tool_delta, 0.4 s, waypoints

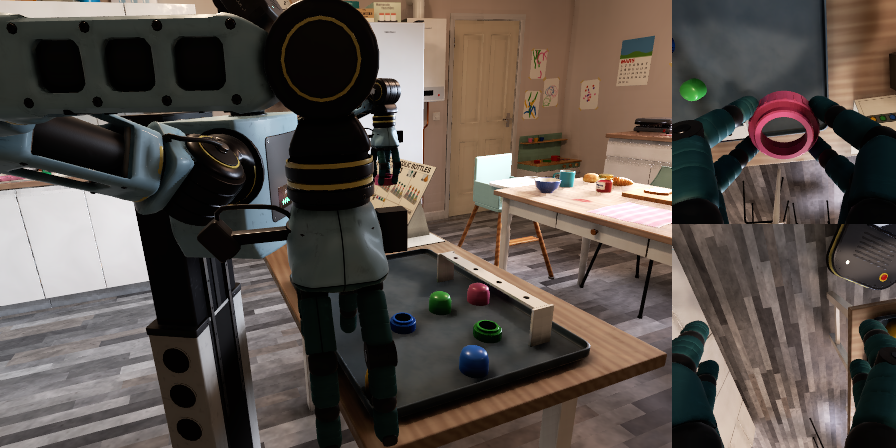R -6 199 274, 0 100 0, -16 0 99, 112, tips 19 -66 131, 19 66 131, -19 66 131, -19 -66 131. L 121 208 1080, 0 100 -3, -17 2 98, 37, tips 19 26 131, 19 -27 131, -19 -27 130, -19 27 131. Base. Camera 492, -1 29 96, 100 5 0

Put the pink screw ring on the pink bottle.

R500500500500500500500t500500500i500500500m500500500r500500500 L491640530498498422485t500491498i500516496m500515496r500485496 B500500500
